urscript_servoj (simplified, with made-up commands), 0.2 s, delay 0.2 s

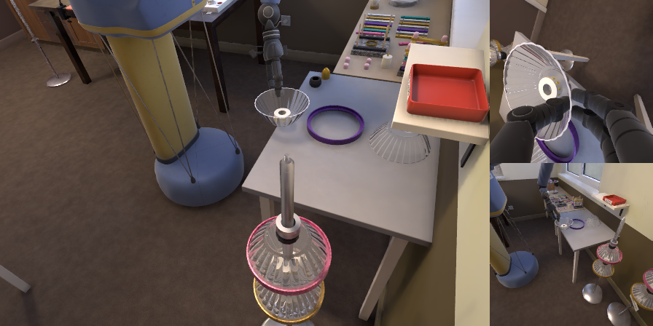R joints 107 -2 -136 120 -73 -12 81, 617 -88 842, 32 -43 -85, -50 69 -53, 0, tips 0 -10 176, 15 7 178, -15 8 178. Torso joints 726. Base. Camera 1082 -972 1500, -42 56 -71, 85 51 -10
servoj([1.8700, -0.0392, -2.3780, 2.0875, -1.2738, -0.2098, 1.4155])
rq_move(255)
set_thumb([0.000, -0.010, 0.176])
set_index([0.015, 0.007, 0.178])
set_middle([-0.015, 0.008, 0.178])
set_torso([0.726])
set_base([0.000, 0.000, 0.0000])

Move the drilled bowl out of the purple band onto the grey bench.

servoj([1.8241, -0.0270, -2.3999, 2.0702, -1.2493, -0.2726, 1.4179])
set_thumb([0.000, 0.016, 0.160])
set_index([0.015, -0.014, 0.167])
set_middle([-0.015, -0.015, 0.166])
set_base([0.000, 0.000, -0.0003])
